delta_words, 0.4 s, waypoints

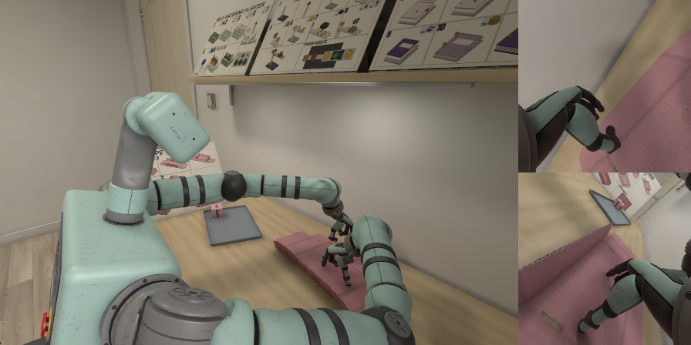R 210 541 670, 0 100 -2, -49 2 87, 60, tips 13 -10 104, 13 89 104, 5 36 63. L 258 520 799, -18 98 -9, -89 -20 -41, 18, tips 13 -18 91, 14 -61 91, 5 -36 63. Base. Camera 1314, -1 32 95, 100 2 0

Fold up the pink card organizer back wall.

R right 2 down 20 tipaway 0 open 1t500499500i501500500m500500500 L right 11 down 27 away 6 tipaway 0 open 1t500500500i500500500m500500500 B500500500
